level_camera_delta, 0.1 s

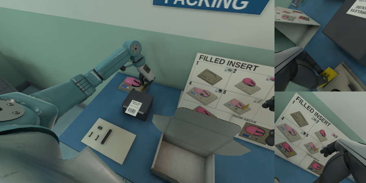R 330 260 145, 0 100 0, 59 0 81, 96, tips 15 -12 123, 21 106 124, 4 106 125. L 41 456 483, -12 97 21, -90 -19 40, 0, tips 15 -40 124, 16 -53 125, 7 -45 63. Base. Head 36 47. Camera 503, 0 73 69, 100 0 0

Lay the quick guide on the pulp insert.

R500500500t500500500i500500500 L499500499497500496500t502487495i502513495m500500500 B500500500
